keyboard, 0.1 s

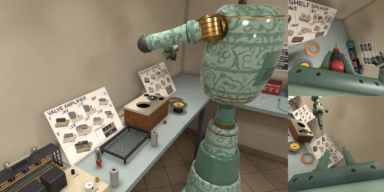R 532 257 1639, -99 16 -1, -13 -81 58, 42. L 215 334 1482, 35 59 73, 75 -64 16, 29. Base. Camera 735, 0 40 92, 100 0 0

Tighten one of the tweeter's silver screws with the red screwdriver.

L> a7 f3 s8 k6 q7 l7 x28
